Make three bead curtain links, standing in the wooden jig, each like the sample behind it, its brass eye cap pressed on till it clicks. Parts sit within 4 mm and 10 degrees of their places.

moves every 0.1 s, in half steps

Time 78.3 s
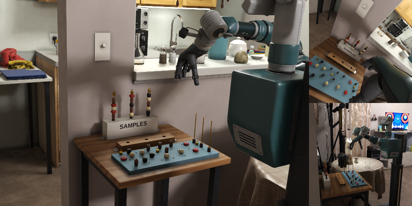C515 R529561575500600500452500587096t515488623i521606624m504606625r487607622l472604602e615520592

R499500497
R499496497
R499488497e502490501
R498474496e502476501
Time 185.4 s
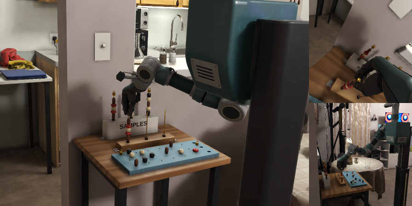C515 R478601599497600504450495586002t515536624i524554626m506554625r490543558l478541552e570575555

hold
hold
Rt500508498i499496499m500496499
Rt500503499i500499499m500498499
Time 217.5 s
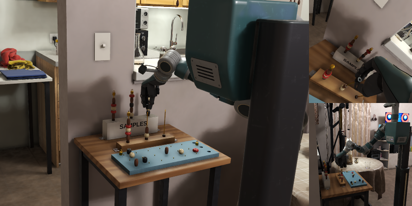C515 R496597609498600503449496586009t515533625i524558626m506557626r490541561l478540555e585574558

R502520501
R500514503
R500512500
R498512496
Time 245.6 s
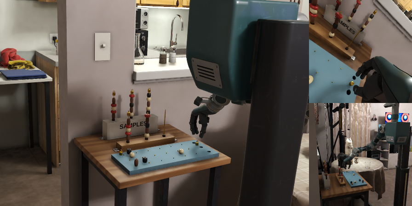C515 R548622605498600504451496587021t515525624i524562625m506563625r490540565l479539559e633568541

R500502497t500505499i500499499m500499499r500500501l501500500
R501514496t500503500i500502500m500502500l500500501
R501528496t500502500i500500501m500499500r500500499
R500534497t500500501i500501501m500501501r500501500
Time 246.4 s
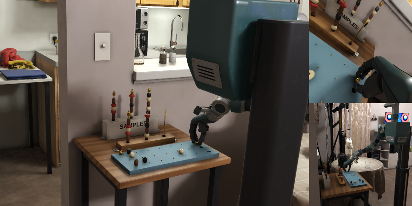C515 R548631605498600503451496587017t515531624i524563625m506563625r490540566l479539560e631571538

hold
hold
Rt500503500i500497500m500498500
Rt500505500i500495500m500495500
Rt500505500i500495500
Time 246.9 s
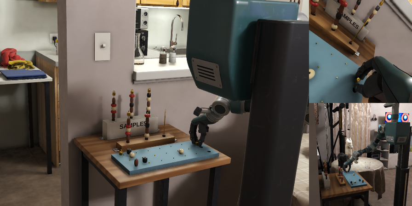C515 R548632605498600504451496587013t515533625i524561625m506561625r490540567l479539560e631571538

Rt500505500i500495500m500495500
Rt500505500i500495500m500495500
Rt500501500m500495500
Ri500500499m500495500
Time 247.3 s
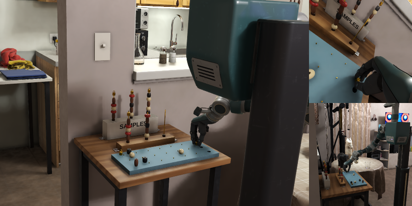C515 R548632605498600504451496587005t515536625i524557626m506555626r490540567l479539560e631571538

Rt500505498i499497499m500499499r500500499
Rt501510497i499496499r500500497l500500498
R498500496t500508498
R498498496t501506499m500499499r500500497l501500497
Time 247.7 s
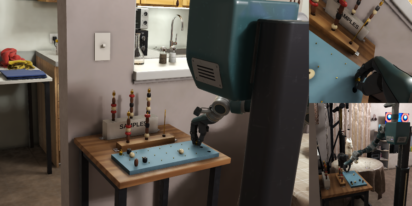C515 R548632605498600504451496587003t515537624i524557626m506555625r490540564l478539558e631571538

R500490497t501505499m500498499r500500497
R500478497r500501498l500501498
R494460498
R484448498
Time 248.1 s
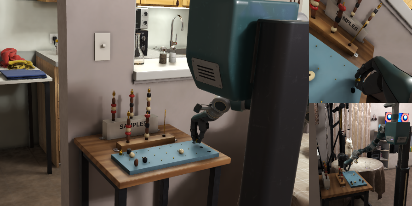C515 R548627604498600504451496587003t515537625i524556626m506555625r490541561l478540556e632570539

R458440500
R432440499
R415442499
R412444499
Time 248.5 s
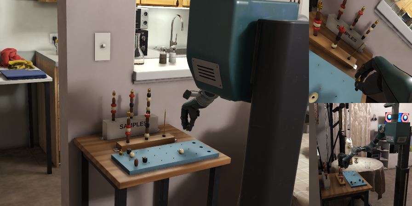C515 R535615605498600504451496587003t515537625i524556626m506555625r490541561l478540556e623573545

R412442499500498500500
R412444499
R412446499
R412446499e415496537
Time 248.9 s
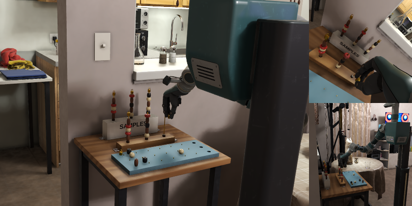C515 R516603605498600504450496586003t515537625i524556626m506555625r490541561l478540556e605576552

R414448500i499495498r500500499l501500499
R421456505
R437472509t502506498
R455488512r500501499
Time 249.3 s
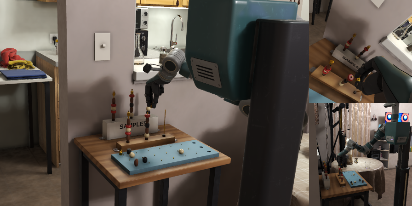C515 R499594607498600504450496586003t515537625i524556626m506555625r490541561l479540555e588574559

R477496508
Rl500500499
hold
Rt501507498
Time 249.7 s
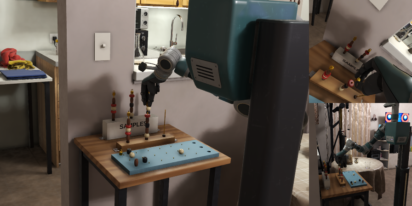C515 R496594608498600504450496586003t515537624i524556626m506555625r490542560l479540554e585573559

R500500497
R500510497
R501520496
R501522496
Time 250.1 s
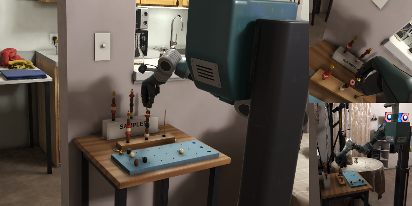C515 R496596608498600504450496586003t515537624i524556626m506555625r490542560l479540554e585574558

R501520498
R500516500
R499514502
R498512499
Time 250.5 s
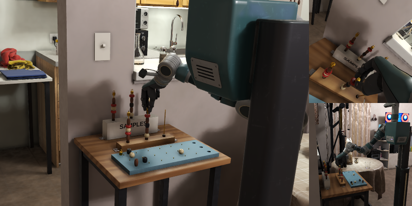C515 R497600609498600504450496586003t515537624i524556626m506555625r490542560l479540554e586575557

R500510497
hold
hold
hold
hold
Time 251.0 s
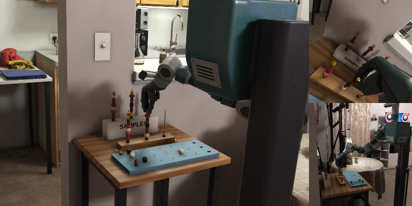C515 R497601609498600504450495586003t515537624i524556626m506555625r490542560l479540554e586575557

R500502497
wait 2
R500506497t502508498i498494499m500497499r500500499
R500508497t503512497i498493498m500495498r500500498l500501499
R501510496t503512496i498492497r500501497l500501498
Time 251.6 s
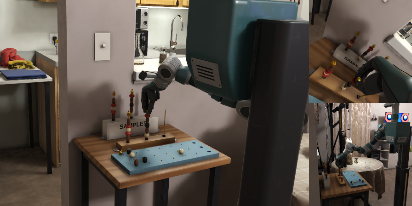C515 R496601609497600504450495586002t515538625i524556626m506554625r490542558l478541553e586575557

R501512496
hold
R500510497498500499500
hold
hold
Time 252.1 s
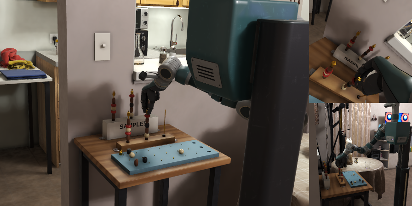C515 R496602609497600504450495586001t516538624i525556626m506554625r490543557l478541552e586575557

Rt501508498i498494498m500497499l500501499
Rt500503499i499498499m500499499l500500499
Rt500499500i500501500m500501500l500500501
Rt500499500i500501500m500502500l500499501
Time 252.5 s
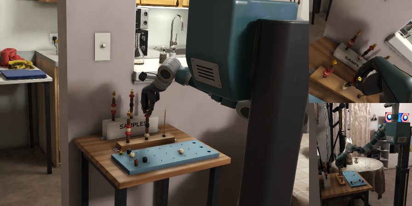C515 R497603609498600503450496586005t515536625i525558626m506555624r490543557l478541552e586575557

Rt500499500i500501500
Rt500498500i500502500m500503501
Rt500495500i500506500m500506501r500499501l501500501
Rm500507501r500498504
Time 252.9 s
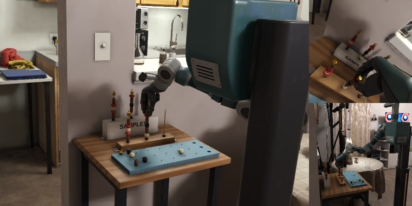C515 R497603609498600504450496586013t515533625i525562626m506559625r490542558l478541552e586575556

Rt500498500i499502500m500507501r500499503l501499505
Ri499499499m500505500r500499502
Rr500498503
Rm500499500r500498503l500500502
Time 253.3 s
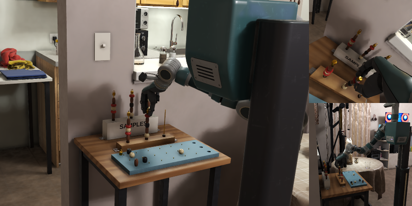C515 R497603609498600503450496586016t515532625i524562625m506565625r491540562l479540557e586575556

Rm500498500r500500502l500500502
R500492497m500498500r500500502
R500486497
Rm500499500r500500502l500499501
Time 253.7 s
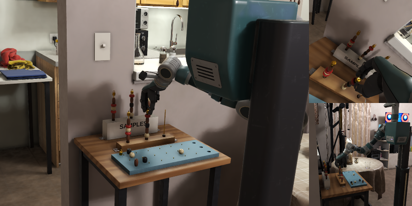C515 R497601609498600504450496586015t515532625i524562625m506563625r491539564l479540559e586575557

hold
hold
Rt500506500i500496500m500495500
hold
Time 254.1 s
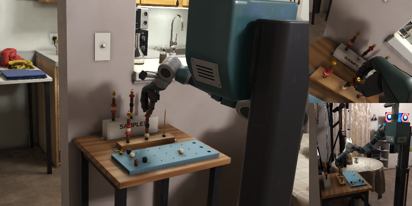C515 R497601609498600504450496586010t515534625i524560625m506559625r491540565l478539560e586575557

Rt500506500i500496500m500495500
Rm500495500
Rt500500499i500501500m500495500
Rm500495500
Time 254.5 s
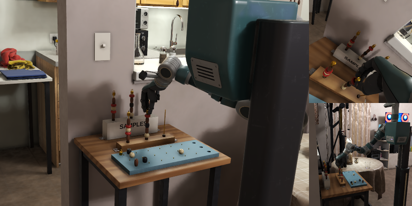C515 R497601609498600504450496586005t515536625i524559625m506554626r491540565l478539560e586575557

Rt500506498i499497499m500500499
Rt501508498m500500498r499501498l501501498
Rt501507499m500500499
Rt501505499r500500497l501500497
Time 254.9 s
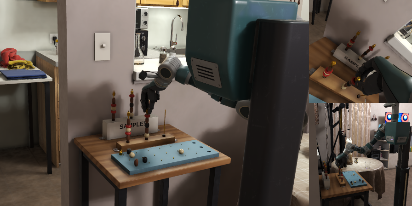C515 R497601609498600504450496586003t515538624i524560626m506554625r490540564l479540558e586575557

Rr500501497l500500498
Rl500500498
hold
R500496497
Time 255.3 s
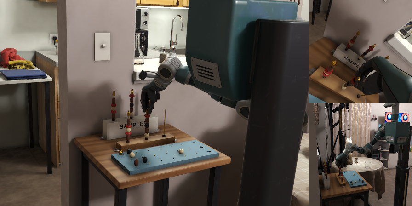C515 R497601609498600504450496586003t515538624i524560626m506554625r490541561l479540556e586575557

R500490497
R500488497
hold
hold
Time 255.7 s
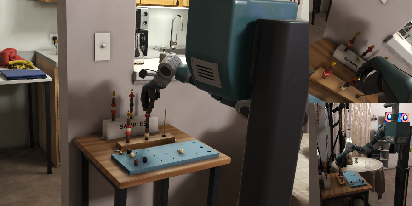C515 R497600609498600504450496586003t515538624i524560626m506554625r490541561l479540556e586575557

hold
R497486498
R497474498
R497468498
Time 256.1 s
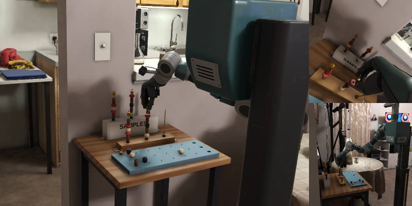C515 R496597609498600504450496586003t515538624i524560626m506554625r490541561l479540556e585574558

R498472496
R500482497
hold
hold
hold
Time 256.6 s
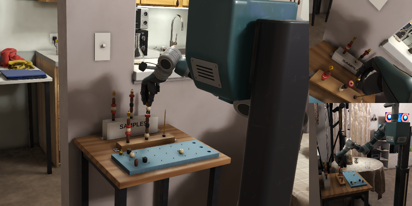C515 R496593609498600504450496586003t515538624i524560626m506554625r490541561l479540556e584573559

R499510494
R501520491
R503524492
R502522497
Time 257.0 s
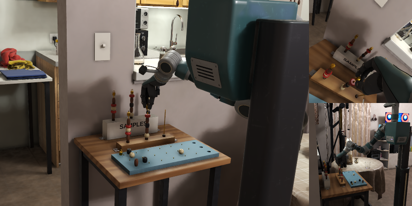C515 R497597608498600504450496586003t515538624i524560626m506554625r490541561l479540556e585574558

R503518500
R502514501
R500512500
R500510497
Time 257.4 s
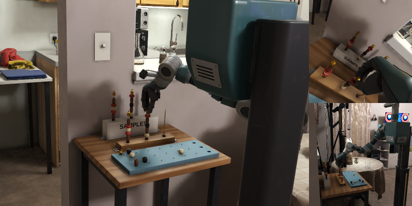C515 R497601609498600503450496586003t515538624i524560626m506554625r490541561l479540556e586575557

R498506496
hold
hold
hold
R500504497t502507498i499493498r500500499l500501499
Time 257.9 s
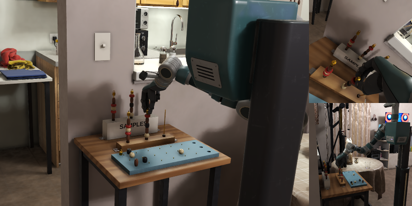C515 R497601609498600504450496586003t515538624i524560626m506554625r490541561l479540555e586575556

R500506497t502508498m500498499r500501498l500501498
R500508497t502509497r500501497
R500508497t502510497i499492498m500498499l500501498e505498503
R500508497t502511496i498491497r500501498l500501498
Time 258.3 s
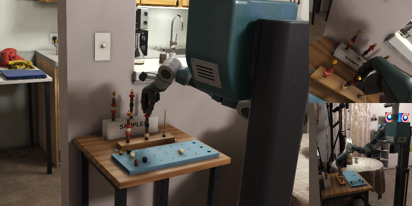C515 R497602609497600504450495586000t515540624i525559626m506552624r490542558l478541553e586575557

Rr500501498l500501498
hold
Rt503509497
hold
R501506496
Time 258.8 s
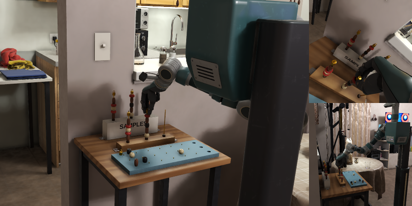C515 R497602609497600504450495586000t515541623i524559626m506553624r490543556l478542551e587575557

hold
R501506496
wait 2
Rt501505498i499495498
Rt499500500i500500501m500501500
Rt500499500i500501500
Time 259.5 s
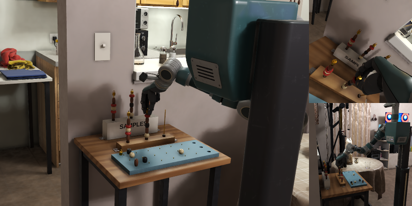C515 R497603609497600504450495586001t515540624i524560626m506552624r490543556l478542551e587575557

Rt500498500i500501500m500502500
Rt500498500i500502499m500503500
Rt500497500i500502500m500504501
Rt500496500i499504499m500506501
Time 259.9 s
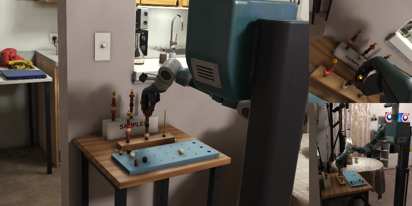C515 R497603609498600504450496586005t515538624i525563626m506554623r490543556l478542551e587575557

Rm500506502
Ri499503500m500506502
hold
Rm501505501
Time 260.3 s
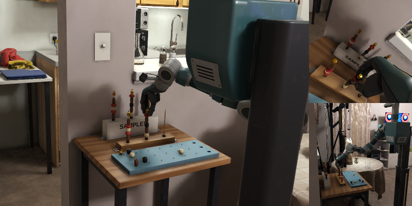C515 R497603608498600504450496586013t515535624i524568626m506558624r490543556l478542551e587575557

Ri500498500m501504501
R498498499
R500494497i500497499m500502502
R500490497i500497499
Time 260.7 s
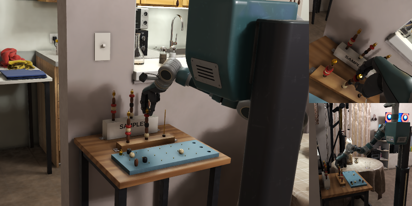C515 R497603609498600503450496586014t515534624i524566626m506561625r490543556l478542551e587575557

R500488497i500498500r500499501l500499501
R500490497t500498500i500497500r500498504
R500494497r500499504l500499503
Rt500498501r500498504l501498506
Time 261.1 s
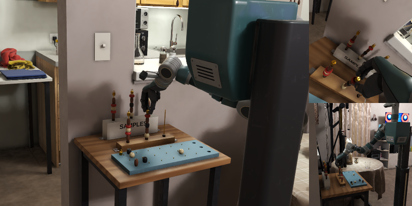C515 R497601609498600504450496586014t514533624i524563625m506562625r490541560l478541553e587575557

Rr500499505
Rr500500505l501499504
R498490496m500501500
R498476496r500500502
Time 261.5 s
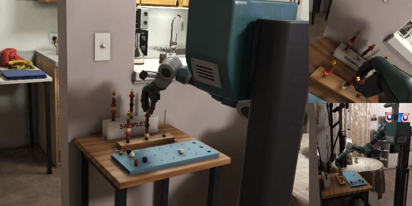C515 R497601609498600504450496586015t514532625i524562625m506562625r490540565l479539559e586575557

R501466496l500500501
R507468493
R511480491
R513494489
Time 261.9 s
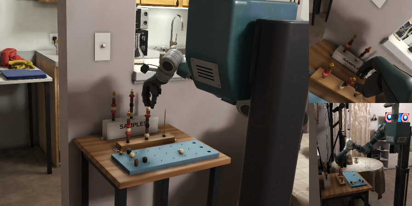C515 R498595608498600504450496586015t514532625i524562625m506562625r490540566l479539560e587574559

R511504491
R505508493
R500510497
R498508496
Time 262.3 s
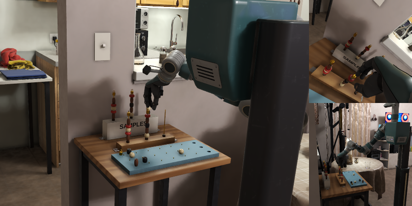C515 R500596607498600504450496586015t514532625i524562625m506562625r490540566l479539560e589574558

R500508497
R500510497
R500510497
R501510496i500501501
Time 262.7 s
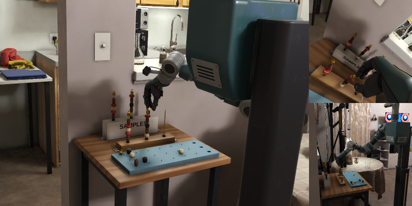C515 R500597607497600504450495586014t514532625i524561625m506562625r490540566l479539560e589575557

Ri500502501
hold
hold
Ri500502501
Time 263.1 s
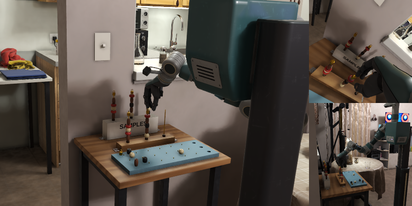C515 R500597607497600504450495586014t514532625i523561625m506562625r490540566l479539560e589575557

R501506496
R501496496
R497488498i501502501
R488484504
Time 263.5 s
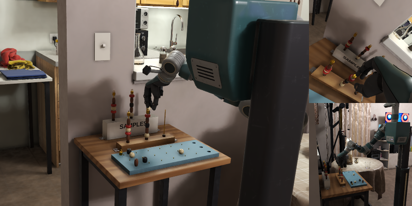C515 R500596607498600504450496586015t514532625i524563626m506562625r490540566l479539560e588574558

R482486504i500499500
R485498504
R488510504i500499499
R494516501
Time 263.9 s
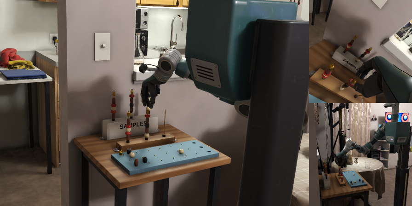C515 R496595609498600503450496586015t514532625i524562626m506562625r490540566l479539560e585574559

R498516499
R500516497
R500516497
R500516497
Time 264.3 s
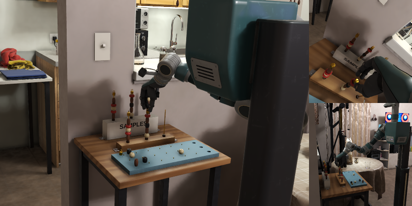C515 R496599609498600504450496586015t514532625i524562625m506562625r490540566l479539560e585575558

R500514497
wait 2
R500500497
hold
Rt501505500i500496500m500495500
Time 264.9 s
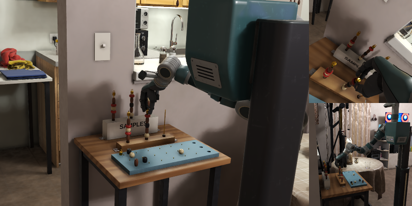C515 R496601609498600504450496586015t514532625i524562625m506562625r490540566l479539560e585575557

Rt501506500
Rt500506500i500495500m500495500
Rt500505500i500495500m500494500
Rt500500499i499500500m500494500
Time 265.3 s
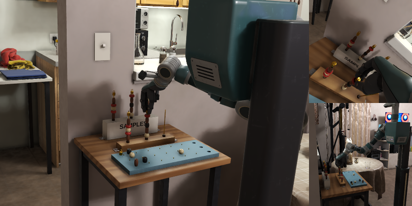C515 R496601609498600504450496586005t515537625i524558626m506557626r490540566l479539560e586575557

Rt501505498i499498499m500498499r500500499l500500499
Rt501508497r500500497l501500497
Rt500507498m500501498
Rm500499499r500500497l501500498
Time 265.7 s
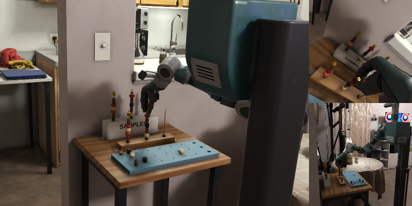C515 R496601609498600504450496586004t515538624i524558626m507557626r490540564l479539557e586575557

Rt500505499l500501498
Rt501504499r500501498
hold
hold
